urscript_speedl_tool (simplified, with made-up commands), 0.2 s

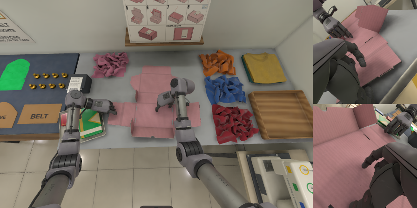R 43 751 266, -5 100 -7, -97 -7 -22, 48, tips 15 4 124, 24 90 126, 5 44 74, -11 40 66, -27 38 59. L -283 764 235, 26 97 -2, -96 26 5, 26, tips 16 -18 108, 23 -74 110, 5 -44 74, -11 -40 66, -27 -38 60. Base. Head 0 69. Camera 1571, 0 93 36, 100 0 0

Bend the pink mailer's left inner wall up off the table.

right: speedl(in_tool([0.000, 0.000, 0.000, 0.00, 0.00, 0.00]), a=5)
right: rq_move(131)
right: set_thumb([0.000, 0.000, 0.000])
right: set_index([0.000, 0.000, 0.000])
right: set_middle([0.000, 0.000, 0.000])
right: set_ring([0.000, 0.000, 0.000])
right: set_little([0.000, 0.000, 0.000])
left: speedl(in_tool([0.004, -0.065, 0.032, 0.07, 0.00, 0.00]), a=5)
left: rq_move(184)
left: set_thumb([0.000, 0.000, 0.000])
left: set_index([0.000, 0.000, 0.000])
left: set_middle([0.000, 0.000, 0.000])
left: set_ring([0.000, 0.000, 0.000])
left: set_little([0.000, 0.000, 0.000])
set_base([0.000, 0.000, 0.00])
set_head([0.00, 0.00])
